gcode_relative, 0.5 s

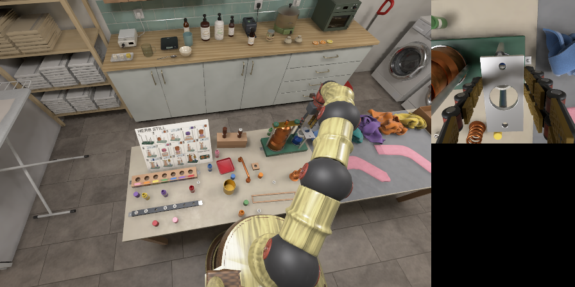R 734 -398 1001, -2 0 -100, 12 -99 -1, 59. Base. Camera 54 182 1895, 53 -2 -85, -3 -100 0

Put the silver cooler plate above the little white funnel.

G91 G1 X4.5 Y0.6 Z1.1 A-0.1 B-0.2 C-0.1 S47.4
